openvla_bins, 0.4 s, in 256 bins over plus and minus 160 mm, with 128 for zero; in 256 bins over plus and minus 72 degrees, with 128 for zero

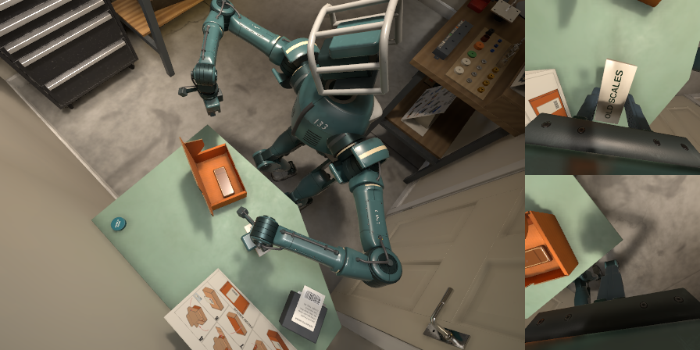R -194 -241 976, -8 33 94, -35 -89 29, 0. L -15 213 837, -10 34 93, 87 -43 25, 44. Base. Camera 981, 8 -34 -94

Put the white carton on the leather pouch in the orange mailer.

128 128 128 128 128 128 0 96 76 150 127 129 131 97 128 128 128
